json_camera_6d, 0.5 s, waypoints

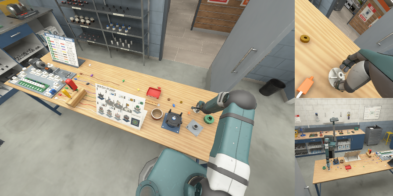R 454 101 1002, 0 56 83, 43 -75 50, 35, tips 15 22 124, 24 72 125, 6 72 125. Base. Head 35 56. Camera 915, 0 -56 -83
{"arm": {"position": [0.454, 0.101, 1.002], "rotation": [-0.904, -0.354, 0.240, 0.427, -0.751, 0.503], "gripper": 0.035, "thumb": [0.015, 0.022, 0.124], "index": [0.024, 0.072, 0.125], "middle": [0.006, 0.072, 0.125]}, "base": [0.000, 0.000, 0.000], "head": [0.612, 0.977]}

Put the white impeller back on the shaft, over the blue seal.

{"arm": {"position": [0.454, 0.101, 1.002], "rotation": [-0.904, -0.354, 0.241, 0.428, -0.751, 0.503], "gripper": 0.023, "thumb": [0.015, 0.028, 0.124], "index": [0.024, 0.064, 0.125], "middle": [0.006, 0.065, 0.125]}, "base": [0.000, 0.000, 0.000], "head": [0.611, 0.976]}
